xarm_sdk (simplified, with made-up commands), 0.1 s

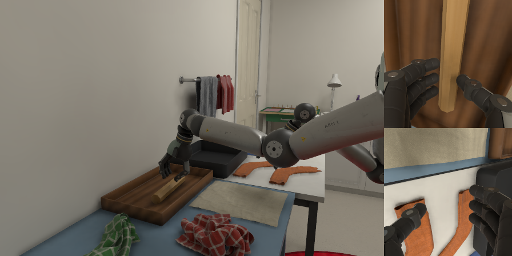R 468 -213 113, 53 0 -85, 85 0 53, 61, tips 0 -40 145, 23 38 147, 0 38 147, -23 38 147. L 778 38 80, 34 0 -94, -94 -6 -34, 23, tips 0 21 145, 23 -20 146, 0 -20 146, -23 -20 146. Camera 283 869 448, 43 -88 -19, -90 -44 0
right.set_servo_cartesian([467.5, -213.2, 113.1, 148.1, -0.2, 90.1])
right.set_gripper_position(409)
right.move_thumb(0.0, -40.4, 145.2)
right.move_index(23.0, 37.9, 146.8)
right.move_middle(0.0, 37.9, 146.8)
right.move_ring(-23.0, 37.9, 146.8)
left.set_servo_cartesian([777.9, 37.8, 80.2, -160.2, -1.2, -86.5])
left.set_gripper_position(158)
left.move_thumb(0.0, 21.1, 144.5)
left.move_index(23.0, -20.1, 146.4)
left.move_middle(0.0, -20.1, 146.4)
left.move_ring(-23.0, -20.2, 146.2)

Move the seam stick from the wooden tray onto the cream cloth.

right.set_servo_cartesian([467.6, -213.2, 113.0, 148.1, -0.2, 90.1])
right.set_gripper_position(408)
right.move_thumb(0.0, -40.1, 145.2)
right.move_index(23.0, 38.3, 146.8)
right.move_middle(0.0, 38.3, 146.8)
right.move_ring(-23.0, 38.3, 146.8)
left.set_servo_cartesian([780.2, 38.0, 75.4, -160.2, -1.2, -86.5])
left.set_gripper_position(197)
left.move_thumb(0.0, 26.1, 144.5)
left.move_index(23.0, -24.1, 146.4)
left.move_middle(0.0, -24.1, 146.4)
left.move_ring(-23.0, -24.2, 146.2)
